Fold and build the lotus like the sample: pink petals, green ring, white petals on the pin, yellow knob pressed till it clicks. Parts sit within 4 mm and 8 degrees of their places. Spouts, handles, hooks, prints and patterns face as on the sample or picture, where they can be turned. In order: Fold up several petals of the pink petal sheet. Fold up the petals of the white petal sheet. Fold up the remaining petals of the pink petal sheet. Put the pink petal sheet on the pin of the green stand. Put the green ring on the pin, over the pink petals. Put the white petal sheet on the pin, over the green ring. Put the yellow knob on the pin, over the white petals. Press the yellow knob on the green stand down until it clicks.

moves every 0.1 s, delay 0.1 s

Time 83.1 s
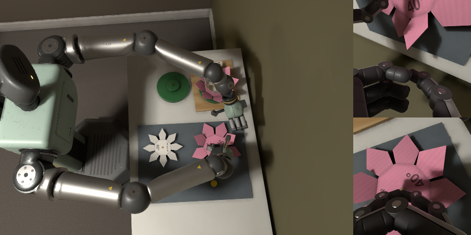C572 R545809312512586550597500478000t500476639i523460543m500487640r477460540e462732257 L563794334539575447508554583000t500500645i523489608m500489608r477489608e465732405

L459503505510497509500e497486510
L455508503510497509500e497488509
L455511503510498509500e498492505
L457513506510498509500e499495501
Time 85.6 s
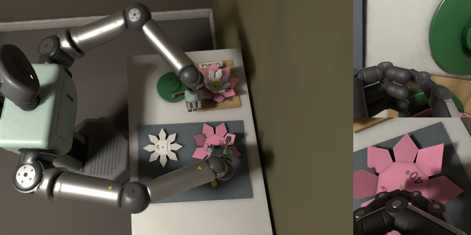C572 R545808312511586550598500478000t500476639i523460543m500487640r477460540e462732258 L513810370499600500480500598000t500500645i523489608m500489608r477489608e459716416

R498508500 L500509501500500499500
R498516500 L502518502
R498515499 L502518503
R498507500 L503510504
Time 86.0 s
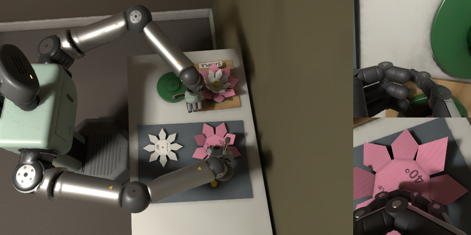C572 R545813311511586550598500478000t500476639i523460543m500487640r477460540e462735258 L514816371500600500480500598000t500500645i523489608m500489608r477489608e460719416

R498503500 L504504505
R498502499 L506500507
R499502496 L509499509
R500500492 L512499511
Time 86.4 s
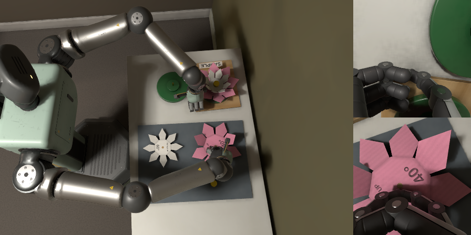C572 R545814311511586550598500478000t500476639i523460543m500487640r477460540e462736258 L517817373500600500481500598000t500499644i523489608m500489608r477489608e460720416

R502500490 L514500512t500501501
R502499490 L514499513
L515499514t500502502
R499498498 L514499513t500503502
